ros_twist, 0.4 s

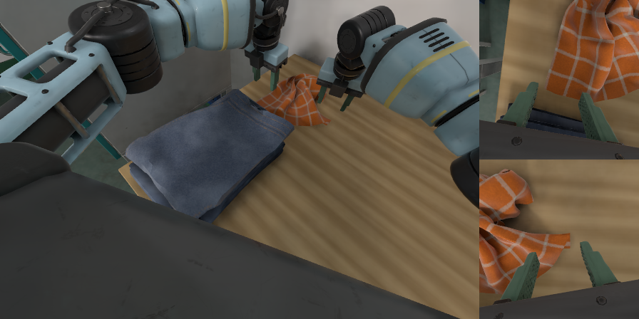R 689 -76 881, 23 -7 -97, -19 -98 3, 55. L 703 129 890, 14 -6 -99, -42 -91 0, 55. Base. Head 20 58. Camera 187 23 1273, 50 18 -85, 34 -94 0

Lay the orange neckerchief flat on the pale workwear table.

right_twist: {linear: {x: 0.013, y: -0.003, z: -0.097}, angular: {x: 0.03, y: -0.01, z: -0.29}}
right_gripper: {position: 0.055}
left_twist: {linear: {x: -0.001, y: 0.004, z: -0.112}, angular: {x: -0.01, y: 0.02, z: 0.00}}
left_gripper: {position: 0.055}
cmd_vel: {linear: {x: 0.000, y: 0.000}, angular: {z: 0.000}}
head: {pan: 0.00, tilt: 0.00}
